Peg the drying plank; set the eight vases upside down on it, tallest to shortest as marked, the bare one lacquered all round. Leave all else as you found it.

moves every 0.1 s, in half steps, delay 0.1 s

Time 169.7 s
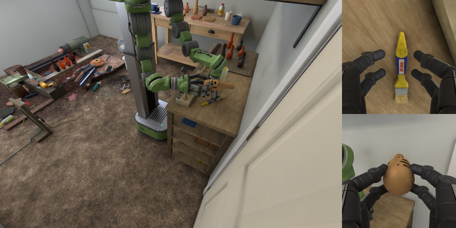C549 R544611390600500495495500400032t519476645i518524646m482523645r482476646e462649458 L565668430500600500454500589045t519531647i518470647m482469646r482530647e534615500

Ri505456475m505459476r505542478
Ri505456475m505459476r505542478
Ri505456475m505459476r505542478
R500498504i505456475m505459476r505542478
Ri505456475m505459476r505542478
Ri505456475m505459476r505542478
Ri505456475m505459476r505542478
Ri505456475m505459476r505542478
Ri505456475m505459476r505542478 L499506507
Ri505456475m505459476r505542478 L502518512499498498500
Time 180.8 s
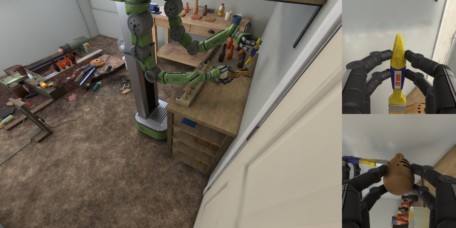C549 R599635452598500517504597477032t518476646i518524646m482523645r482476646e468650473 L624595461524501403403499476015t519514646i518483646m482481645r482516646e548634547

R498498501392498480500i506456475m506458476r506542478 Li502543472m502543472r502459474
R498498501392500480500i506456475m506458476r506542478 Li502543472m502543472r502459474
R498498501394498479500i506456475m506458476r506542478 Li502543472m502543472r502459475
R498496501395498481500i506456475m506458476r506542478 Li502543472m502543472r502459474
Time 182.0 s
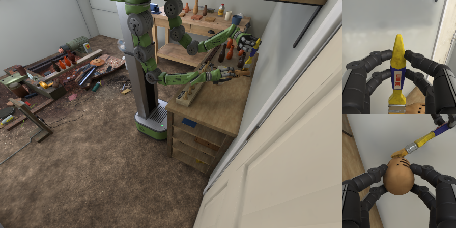C549 R599636452598501519509410458032t519476646i518524646m482523645r482476646e470652473 L624595462524500403403499476015t519514646i518483646m482481645r482516646e547635548

R497500502395500481500i506456475m506458476r506542478 Li502543472m502543472r502459475
R498498501392498480500i506456475m506458476r506542478 Li502543472m502543472r502459474
R498498501392498480500i506456475m506458476r506542478 L499498498i502543472m502543472r502459474
R498498501394498479500i506456475m506459476r506542478 Li502543472m502543472r502459474
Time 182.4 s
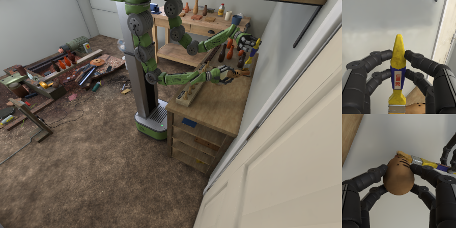C549 R599635452598501519494407537032t519476646i518524646m482523645r482476646e470653473 L624595462524500403403499476015t519514646i518483646m482481645r482516646e547635548

R498498501394498479500i506456475m506459476r506542478 Li502543472m502543472r502459475
R498496501394500479500i506456475m506458476r506542478 Li502543472m502543472r502459475
R497498502393500482500i506456475m506458476r506542478 Li502543472m502543472r502459475
R497498502393500482500i506456475m506458476r506542478 L497496499i502543472m502543472r502459475
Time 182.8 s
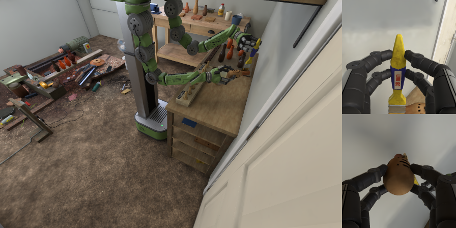C549 R599635452598501518483464592032t519476646i518524646m482523645r482476646e470653473 L624595461524500403403499476015t519514646i518483646m482481645r482516646e547634547

R498498501401498480500i506456475m506458476r506542478 Li502543472m502543472r502459474
R498498501419498483500i506456475m506458476r506542478 Li502543472m502543472r502459474
R498500501444500490500i506456475m506458476r506542478 L496498505i502543472m502543472r502459475
R498498501474500494500i506456475m506458476r506542478 L494498517i502543472m502543472r502459475
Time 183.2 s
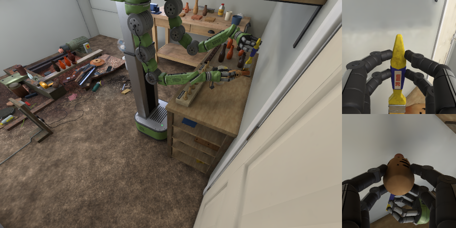C549 R599635452598501518483535592032t519476646i518524646m482523645r482476646e469653473 L624595461524500403403499476015t519514646i518483646m482482645r482516646e548634547

Ri506456475m506458476r506542478 L490496526500502500500i502543472m502543472r502459475
R497498502500500500500i506456475m506458476r506542478 L488496527500510500500i502543472m502543471r502459474
Ri506456475m506458476r506542478 L485498522499518498500i502543472m502543471r502459474
Ri506456475m506458476r506542478 L481500515500524500500i502543472m502543471r502459474
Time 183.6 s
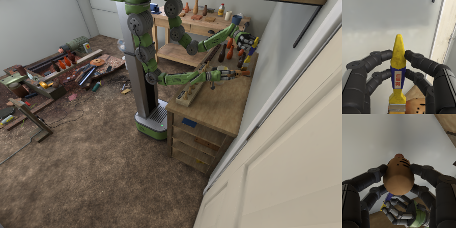C549 R599635452598501518484546587032t519476646i518524646m482523645r482476646e469653473 L622595466521500402402499479015t519514646i518483646m482482645r482516646e547635550

Ri506456475m506458476r506542478 L478498506500528500500i502543472m502543471r502459474
Ri506456475m506458476r506542478 L478498494500528500500i502543472m502543471r502459474
Ri506456475m506458476r506542478 L480498486500524500500i502543472m502543471r502459474
Ri506456475m506458476r506542478 L486496480500518500500i502543472m502543471r502459474
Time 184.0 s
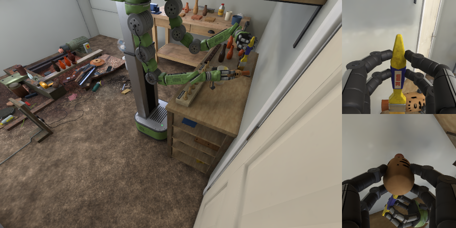C549 R599636452598501518484546587032t519476646i518524646m482523645r482476646e469653473 L618595467502500400400499498015t519514646i518483646m482482645r482516646e552632550

Ri506456475m506458476r506542478 L492498477500510500500i502543472m502543471r502459474
Ri506456475m506458476r506542478 L495498475i502543472m502543471r502459474
Ri506456475m506458476r506542478 L495498480i502543472m502543471r502459474
Ri506456475m506458476r506542478 L497498490i502543472m502543472r502459474
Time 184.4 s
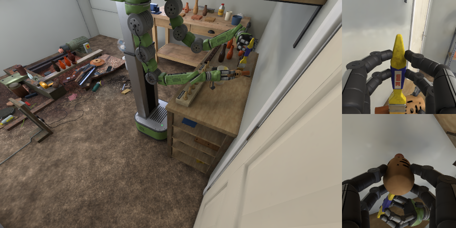C549 R599635452598501518484546587032t519476646i518524646m482523645r482476646e469653473 L616595462493500400400499507015t519514646i518483646m482482645r482516646e555629547

R498498501i506456475m506458476r506542478 Li502543472m502542472r502459474
Ri506456475m506458476r506542478 Li502543472m502542472r502459474
Ri506456475m506458476r506542478 Li502543472m502542472r502459474
Ri506456475m506458476r506542478 Li502543472m502542472r502459474
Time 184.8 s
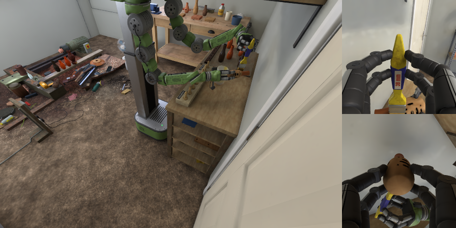C549 R599636452598501517484546587032t519476646i518524646m482523645r482476646e469653473 L616595461493500400400499507015t519515646i518483646m482482645r482516646e555629547

Ri506456475m506458476r506542478 Li502543472m502542472r502459474
R498498501518500504500i506456475m506458476r506542478 Li502543472m502542472r502459474
R498498501543500508500i506456475m506458476r506542478 Li502543472m502542472r502459474
R498496501571500513500i506456475m506458476r506542478 Li502543472m502542472r502459474
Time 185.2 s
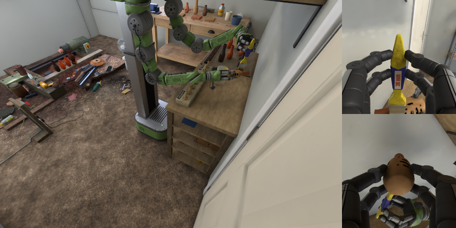C549 R599636452598501517484541590032t519476646i518524646m482523645r482476646e469653473 L616595461493500400400499507015t519515646i518483646m482482645r482516646e555629547

R498496501594500516500i506456475m506458476r506542478 L496500500i502543472m502542472r502459474
R498498501604500517500i506456475m506458476r506542478 Li502543472m502542472r502459474
R498496501607500518500i506456475m506458476r506542478 L498500501i502543472m502542472r502459474
R498498501608500520500i506456475m506458476r506542478 Li502543472m502542472r502459474
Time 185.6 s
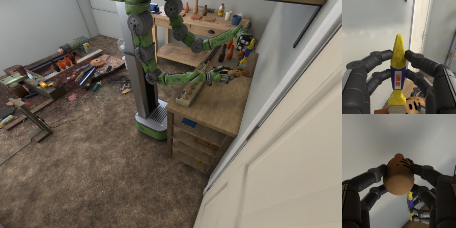C549 R599635452598501518483477596032t519476646i518524646m482523645r482476646e469653473 L616595461493500400400499507015t519515646i518483646m482482645r482516646e555629547

R498498501608500520500i506456475m506458476r506542478 Li502543472m502542472r502459474
R498498501607500518500i506456475m506459476r506542478 L497498502i502543472m502542472r502459474
R498496501607500518500i506456475m506458476r506542478 Li502543472m502542472r502459474
R497498502607500518500i506456475m506458476r506542478 Li502543472m502542472r502459474
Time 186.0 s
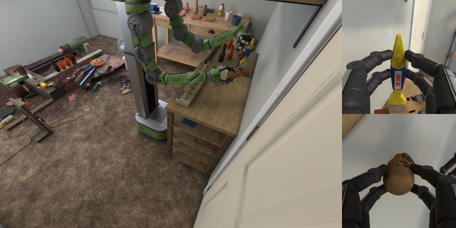C549 R599636452598501518492413548032t519476646i518524646m482523645r482476646e469653473 L616595461493500400400499507015t519515646i518483646m482482645r482516646e555629547

R497498502607500518500i506456475m506458476r506542478 Li502543472m502542472r502459474
R498496501607500518500i506456475m506458476r506542478 L497498502i502543472m502542472r502459474
R498498501608500520500i506456475m506458476r506542478 Li502543472m502542472r502459474
R498498501605500519500i506456475m506458476r507542478e502502499 Li502543472m502542472r502459474
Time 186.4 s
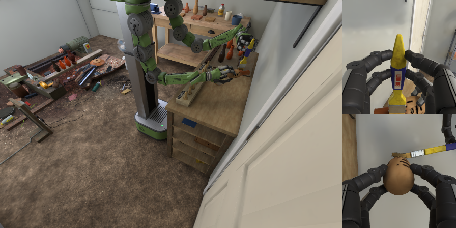C549 R599635452598500518506405470032t519476646i518524646m482523645r482476646e469652473 L616595461493500400400499507015t519515646i518483646m482482645r482516646e555629547

R498496501605500519500i506456475m506458476r507542478 Li502543472m502542472r502459474
R498498501607500518500i506456475m506458476r507542478 Li502543472m502542472r502459474
R497498499607500518500i506456475m506458476r507542478 L497496499i502543472m502542472r502459474
R497498502607500518500i506456475m506458476r507542478 Li502543472m502542472r502459474
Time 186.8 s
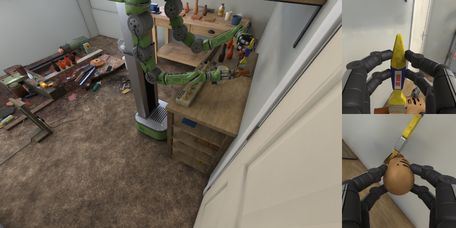C549 R599635452598500518517457411032t519476646i518524646m482523645r482476646e469652473 L616595461493500400400499507015t519515646i518483646m482482645r482516646e555630547

R497498502608500520500i506456475m506458476r507542478 Li502543472m502542472r502459474
R498498501608500520500i506456475m506458476r507542478 L497496499i502543472m502542472r502459474
R498498501605500519500i506456475m506458476r507542478e502502499 Li502543472m502542472r502459474e502496499
R498498501605502519500i506456475m506458476r507542478 Li502543472m502542472r502459474
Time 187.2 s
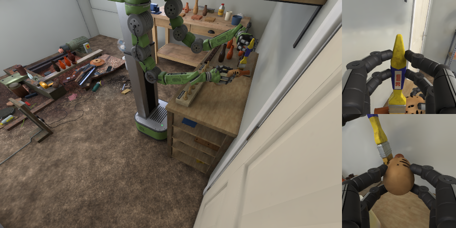C549 R599635452598500518517538409032t519476646i518524646m482523645r482476646e469651473 L616595461493500400400499507015t519515646i518483646m482482645r482516646e555630547

R498498501605502519500i506456475m506458476r507542478 Li502543472m502542472r502459474
R498498501607500518500i506456475m506458476r507542478 Li502543472m502542472r502459474
R497498502607500518500i506456475m506458475r507542478 L497498499i502543472m502542472r502459474
R498498501608500520500i506456475m506458475r507542478 Li502543472m502542472r502459474
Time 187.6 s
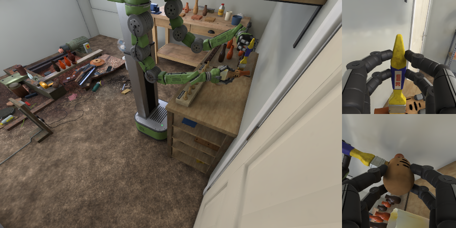C549 R599636452598500518506593464032t519476646i518524646m482523645r482476646e469650473 L616595461493500400400499507015t519515646i518483646m482482645r482516646e555629547

R498498501605500519500i506456475m506458476r507542478 Li502543472m502542472r502459474
R498496501589500516500i506456475m506458476r507542478 Li502543472m502542472r502459474
R498498501569500512500i506456475m506458475r507542478 Li502543472m502542472r502459474
R498498501541500507500i506456475m506458475r507542478 L498498508i502543472m502542472r502459474
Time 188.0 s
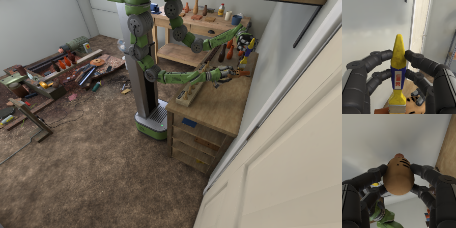C549 R599635452598501518493592538032t519476646i518524646m482523645r482476646e468648473 L616595461493500400400499507015t519515646i518483646m482482645r482516646e555629547

R498498501515500503500i506456475m506458475r507542478 L498500522i502543472m502542472r502459474
Ri506456475m506458476r507542478 L496500537i502543472m502542472r502459474
Ri506456475m506458476r507542478 L488502548499496498500i502543472m502542472r502459474
Ri506456475m506458475r507542478 L476506559500494500500i502543472m502542472r502459474
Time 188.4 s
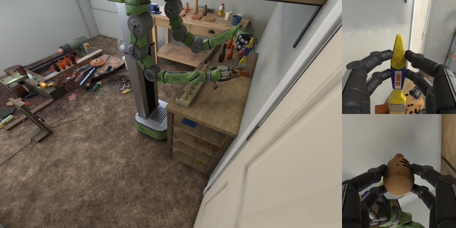C549 R599636452598501518489583555032t519476646i518524646m482523645r482476646e468647473 L616595465493500400400499507015t519515646i518483646m482482645r482516646e555630549

Ri506456475m506458475r507542478 L464512571500492500500i502543472m502542472r502459474
Ri506456475m506458475r507542478 L456516577500492500500i502543472m502542472r502459474
Ri506456475m506458476r507542478 L452516578500492500500i502543472m502542472r502459474
Ri506456475m506458476r507542478 L453514572500492500500i502543472m502542472r502459474
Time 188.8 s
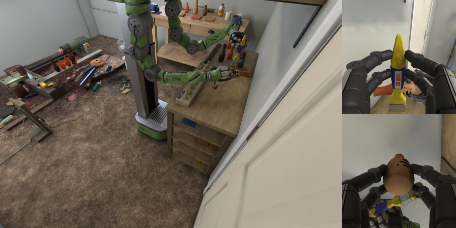C549 R599635452598501518489583554032t519476646i518524646m482523645r482476646e468647473 L609598480500500400400499500015t519515646i518483646m482482645r482516646e545637556

R497498499i507456475m506458475r507542478 L461514561500494500500i502543472m502542472r502459474
Ri507456475m506458475r507542478 L470510544499496498500i502543472m502542472r502459474
Ri507456475m506458475r507542478 L478506531500496500500i502543472m502542472r502459474
Ri507456475m507458476r507542478 L487502517i502543472m502542472r502459474
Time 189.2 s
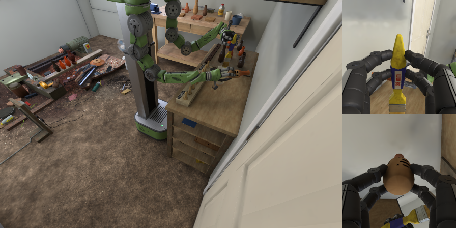C549 R599635452598501518489583554032t519476646i518524646m482523645r482476646e468647473 L601601493506500400400499494015t519515646i518483646m482482645r482516646e533642562

Ri507456475m507458476r507542478 L494500506i502543472m502542472r502459474
Ri507456475m507458475r507542478 L498500501i502543472m502542472r502459474
Ri507456475m507458475r507542478 Li502543472m502542472r502459474
Ri507456475m507458475r507542478e498490501 Li502543472m502542472r502459474e497490499
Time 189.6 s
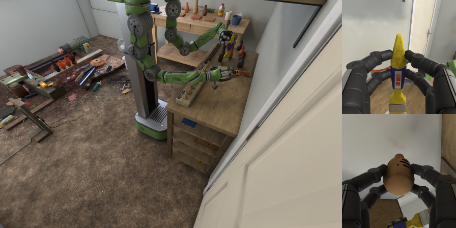C549 R599635452598501518489583554032t519476646i518524646m482523645r482476646e468647473 L600601495506500400400499494015t519515646i518483646m482482645r482516646e531643563

Ri507456475m507458476r507542478 L499508498499502498500i502543472m502542472r502459474
Ri507456475m507458476r507542478 L499522498i502543472m502542472r502458474
Ri507456475m507458475r507542478 L499544498i502543472m502542472r502458474
R498498501i507456475m507458475r507542478 L499562498i502543472m502542472r502458474
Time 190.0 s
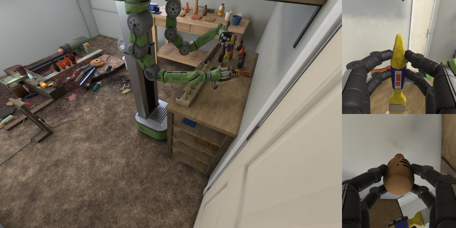C549 R599635452598501518490583554032t519476646i518524646m482523645r482476646e468646473 L600604495506500400400499494015t519515646i518483646m482482645r482516646e530643563

Ri507456475m507458475r507542478 L497574499i502543472m502542473r502458474
Ri507456475m507458476r507542478 L498580501i502543472m502542473r502458474
Ri507456475m507458476r507542478 L498580501i502543472m502542472r502458473
Ri507456475m507458475r507542478 L498572501i502543472m502542472r502458473
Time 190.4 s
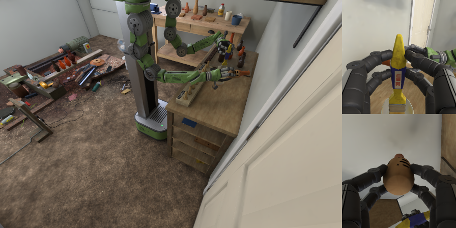C549 R599635452598501518489583554032t519476646i518524646m482523645r482476646e468646473 L600620495505499400400499495015t519515646i518483646m482482645r482516646e525646563

Ri507456475m507458475r507542478 L497556499i502543472m502542472r502458473
Ri507456475m507458475r507542478 L497538499502500499500i502543472m502542473r502458474
Ri507456475m507458476r507542478 L498510501t498471485i502543472m502542473r502458474
Ri507456475m507458476r507542478 L498478501i502543472m502542472r502458473
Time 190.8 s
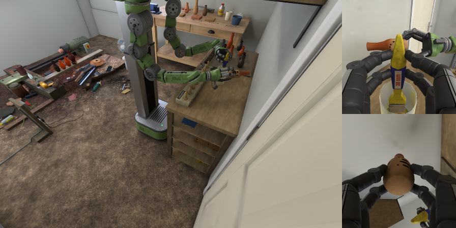C549 R599635452598501518489583554032t519476646i518524646m482523645r482476646e468646473 L600633495505500400400499495015t519515646i518483646m482482645r482516646e521648564

Ri507456475m507458475r507542478 L498450501i502543472m502542472r502458473
Ri507456475m507458475r507542478 L497434499t499471484i502542472m502542472r502458473
Ri507456475m507458475r507542478 L497424499i502542472m502542472r502458473
Ri507456475m507458476r507542478 L496416500i502542472m502542472r502458473
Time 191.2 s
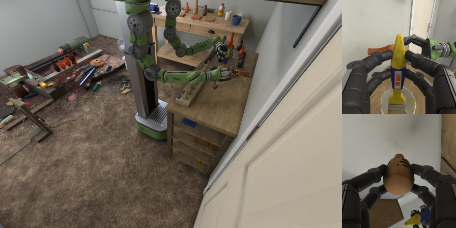C549 R599635452598501518490583554032t519476646i518524646m482523645r482476646e468646473 L600624495505500400400500495015t518515646i518484646m482482645r482516646e524647564

Ri507456475m507458476r507542478 L497416502i502542472m502542472r502458473
Ri507456475m507458475r507542478 L498420501i502542472m502542472r502458473
Ri507456475m507458475r507542478 L499432494i502542472m502542472r502458473
Ri507456475m507458475r507542478 L501446486i502542472m502542472r502458473
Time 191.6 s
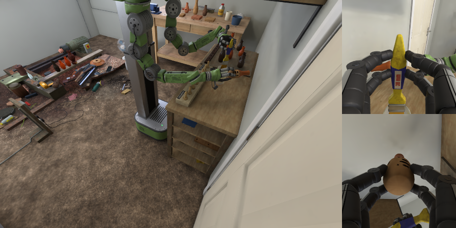C549 R599635452598501518490583554032t519476646i518524646m482523645r482476646e468646473 L600606495505500400400499495015t518515646i518484646m482482645r482516646e529643563

Ri507456475m507458475r507542478 L506460467i502542472m502542472r502458473
Ri507456475m507458475r507542478 L510470444i502542472m502542472r502458473
Ri507456475m507458475r507542478 L515478425i502542472m502542472r502458473
Ri507456475m507458475r507542478 L520484413i502542472m502542472r502458473
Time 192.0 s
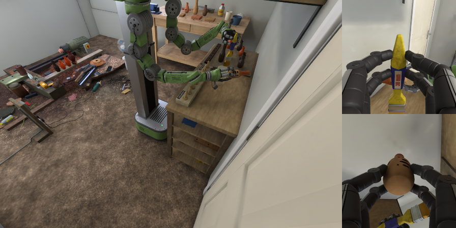C549 R599635452598501518490583554032t519476646i518524646m482523645r482476646e468646473 L602597488505500400400499495015t518515646i518484646m482482645r482516646e535640560

Ri507456475m507458475r507542478 L517490412i502542472m502542472r502458473
Ri507456475m507458475r507542478 L511494422i502542472m502542472r502458473
Ri507456475m507458475r507542478 L506494441i502542473m502542473r502458473
Ri507456475m507458475r507542478 L504496459i502542473m502542473r502458473
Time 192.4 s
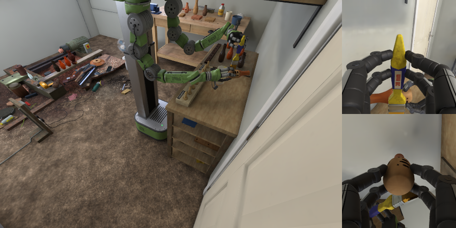C549 R599636452598501518489583554032t519476646i518524646m482523645r482476646e468646473 L606595469505500400400499495015t518515646i518484646m482482645r482516646e542636553

Ri507456475m507458475r507542478 L501500469i502542473m502542473r502458473
R498498501499500498500i507456475m507458475r507542478 L500498475t500471484i502542473m502542473r502458473
R498498501481500495500i507456475m507458475r507542478 L498500485i502542473m502542473r502458473
R498498501457500492500i507456475m507458475r507542478 L497500495i502542473m502542473r502458474
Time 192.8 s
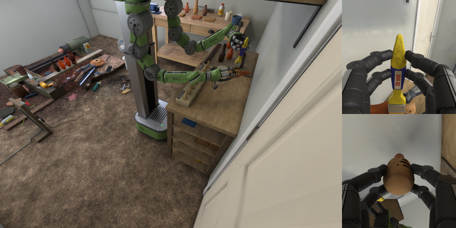C549 R599635452598501518490584554032t519476646i518524646m482523645r482476646e468646473 L607594461505500400400500495015t518515646i518484646m482482645r482516646e543635549

R498498501429500487500i507456475m507458475r507542478 L497498499i502542473m502542473r502458474
R498498501405498482500i507456475m507458475r507542478 L498496501i502542473m502542473r502458474
R497498502395498481500i507456475m507458475r507542478 Li502542473m502542473r502458474
R498498501393500482500i507456475m507458475r507542478 L497498502i502542473m502542473r502458474
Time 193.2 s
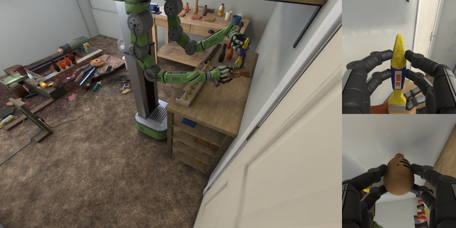C549 R599635452598500518498600507032t519476646i518524646m482523645r482476646e468647473 L607594461505501400400500495015t519515646i518484646m482482645r482516646e543635549

R498498501392500480500i507456475m507458475r507542478 L497498502i502542473m502542473r502458474
R498498501394498479500i507456475m507458475r507542478 Li502542473m502542473r502458473
R498498501395498481500i507456475m507458475r507542478 Li502542473m502542473r502458473
R498498501393498482500i507456475m507458475r507542478 L498498501i502542473m502542473r502458473
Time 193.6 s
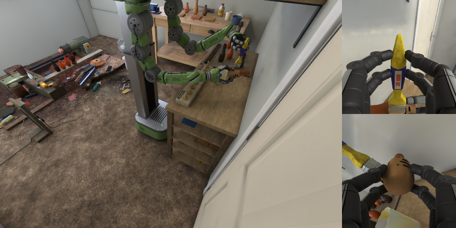C549 R599635452598500518512573433032t519476646i518524646m482523645r482476646e469649473 L607594461505501400400500495015t519515646i518484646m482482645r482516646e543635549

R498498501392498480500i507456475m507458475r507542478 Li502542473m502542473r502458473
R498498501394498479500i507456475m507458475r507542478 L497498502i502542473m502542473r502458474
R497498502395498481500i507456475m507458475r507542478 Li502542473m502542473r502458473
R497498502395498481500i507456475m507458475r507542478 L498500501i502542473m502542473r502458473
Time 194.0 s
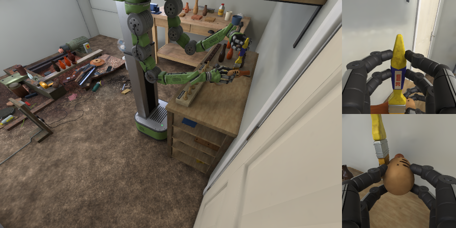C549 R599635452598501518518500402032t519476646i518524646m482523645r482476646e469650473 L607594461505501400400500495015t519515646i518484646m482482645r482516646e543635549

R498498501392498480500t498531486i507456475m507458476r507542478 L498500501i502542473m502542473r502458473
R498498501392500480500i507456475m507458476r507542478 Li502542473m502542473r502458473
R498500501394500479500i507456475m507458475r508542478 Li502542473m502542473r502458473
R498498501395498481500i507456475m507458475r508542478 L497500499i502542473m502542473r502458473
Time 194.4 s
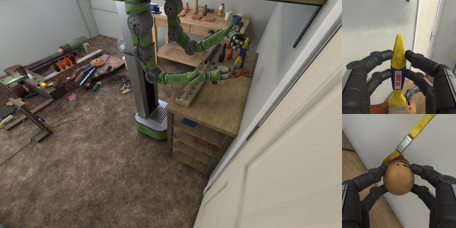C549 R599635452598501518513427433032t519476646i518524646m482523645r482476646e469651473 L607595461505501400400500495015t519515646i518484646m482482645r482516646e543635549

R498496501393498482500i507456475m507458476r508542478 Li502542473m502542473r502458473
R498498501392498480500i507456475m507458476r508542478 Li502542473m502542473r502458473
R498498501392498480500i507456475m507458476r508542478 L497498499497500499500i502542473m502542473r502458473
R498498501394500479500i507456475m507458475r508542478 Li502542473m502542473r502458473
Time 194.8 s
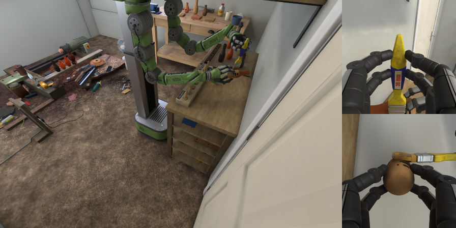C549 R599636452598501518500400507032t519476646i518524646m482523645r482476646e469652473 L607595461505501400400499495015t519515646i518484646m482482645r482516646e543635549

R497500502395500481500i507456475m507458475r508542478 L497498499i502542473m502542473r502458473
R497498502393498482500i507456475m507458475r508542478 Li502542473m502542473r502458473
R498498501392498480500i507456475m507458476r508542478 Li502542473m502542473r502458473
R498498501392498480500i507456475m507458475r508542478 L499496498i502542473m502542473r502458473
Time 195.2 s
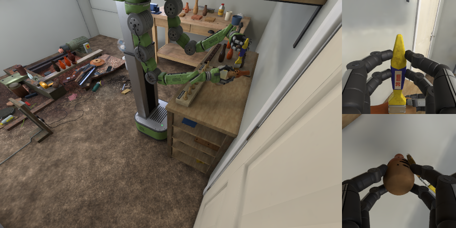C549 R599636452598501517487437576032t519476646i518524646m482523645r482476646e469653473 L607595461505500400400500495015t519515646i518484646m482482645r482516646e543635549

R498498501395498481500i507456475m507458475r508542478 Li502542473m502542473r502458473
R498498501395498481500i507456475m507458475r508542478 Li502542473m502542473r502458473
R498498501410500482500i507456475m507458475r508542478 Li502542473m502542473r502458473
R497498502430500486500i507456475m507458475r508542478 Li502542473m502542473r502458473
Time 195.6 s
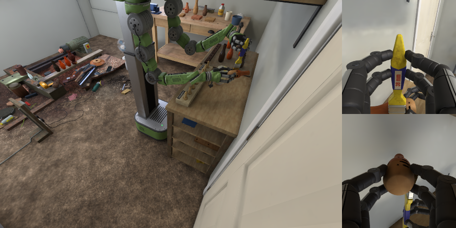C549 R599636452598501518482513598032t519476646i518524646m482523645r482476646e469653473 L607595461505500400400500495015t519515646i518484646m482482645r482516646e543635549

R497498502459500493500i507456475m507458475r508542478 L495498512i502542473m502542473r502458473
Ri507456475m507458475r508542478 L494498526i502542473m502542473r502458473
Ri507456475m507458475r508542478 L492500543i502542473m502542473r502458473
Ri507456475m507458475r508542478 L490506559i502542473m502542473r502458473
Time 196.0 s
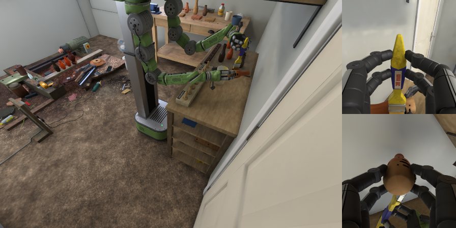C549 R599636452598501517484546587032t519476646i518524646m482523645r482476646e469653473 L607595463506500400400500494015t519515646i518484646m482482645r482516646e542635550

Ri507456475m507458475r508542478 L484512578i502542473m502542473r502458473
Ri507456475m507458475r508542478 L478518591i502542473m502542473r502458473
R498498501499500498500i507456475m507458475r508542478 L476520592i502542473m502542473r502458473
Ri507456475m507458475r508542478 L478518583i502542473m502542473r502458473
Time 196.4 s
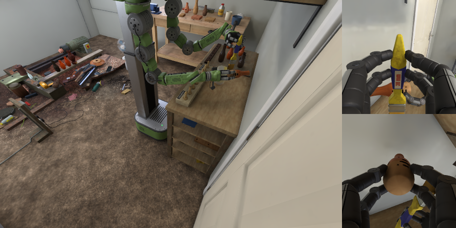C549 R599636452598501517484546587032t519476646i518524646m482523645r482476646e469653473 L604597479506500400400500494015t519515646i518484646m482482645r482516646e537639557

Ri507456475m507458475r508542478 L484514564i502542473m502542473r502458473
Ri507456475m507458475r508542478 L488510544i502542473m502542473r502458473
Ri507456475m507458475r508542478 L492506523i502542473m502542473r502458473
Ri507456475m507458475r508542478 L495500507t499470484i502542473m502542473r502458473
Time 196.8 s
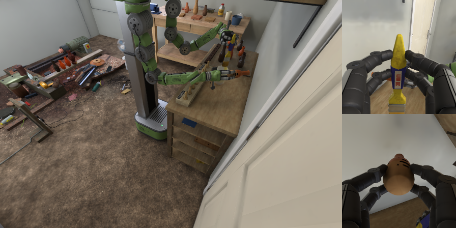C549 R599635452598501517484546587032t519476646i518524646m482523645r482476646e469653473 L601601494506499400400500494015t519515646i518484646m482482645r482516646e531641563

Ri507456475m507458475r508542478 Li502542473m502542473r502458473
Ri508456475m507458475r508542478 L498498501i502542473m502542473r502458473
Ri508456475m507458475r508542478 Li502542473m502542473r502458473
Ri508456475m507458475r508542478 Li502542473m502542473r502458473
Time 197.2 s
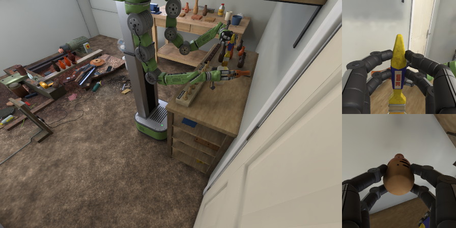C549 R599636452598501517484546587032t519476646i518524646m482523645r482476646e469653473 L600601495505500400400500495015t518515646i518484646m482482645r482516646e531641563

Ri508456475m507458475r508542478 L497502499501500502500i502542473m502542473r502458473
Ri508456475m507458475r508542478 L496512500i502542473m502542473r502458473
Ri508456475m507458475r508542478 L497530502501500502500i502542473m502542473r502458473
Ri508456475m508458475r508542478 L498552501i502542473m502542473r502458473
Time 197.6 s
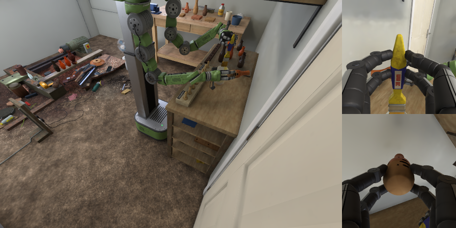C549 R599636452598501517484546587032t519476646i518524646m482523645r482476646e469653473 L600602495505500400400499495015t518515646i518484646m482482645r482516646e531642563

Ri508456475m508458475r508542478 L498570501i502542473m502542473r502458473
Ri508456475m508458475r508542478 L498578501i502542473m502542473r502458473
Ri508456475m508458475r508542478 L498580501i502542473m502542473r502458473
Ri508456475m508458475r508542478 L497576499i502542473m502542473r502458473
